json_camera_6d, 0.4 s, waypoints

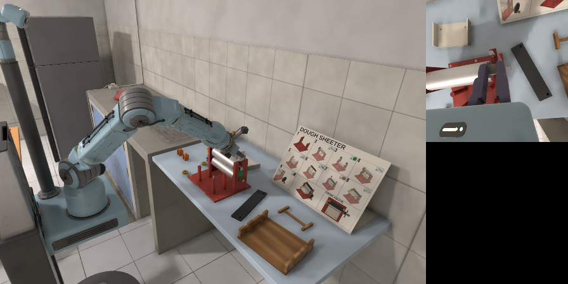R 118 55 1162, 61 44 66, 55 36 -75, 14. Base. Camera 752, 1 -90 -44
{"arm": {"position": [0.118, 0.055, 1.162], "rotation": [0.565, -0.825, 0.022, 0.552, 0.358, -0.753], "gripper": 0.014}, "base": [0.000, 0.000, 0.000]}

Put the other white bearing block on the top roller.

{"arm": {"position": [0.117, 0.071, 1.171], "rotation": [0.538, -0.841, 0.056, 0.551, 0.302, -0.778], "gripper": 0.007}, "base": [0.000, 0.000, 0.000]}
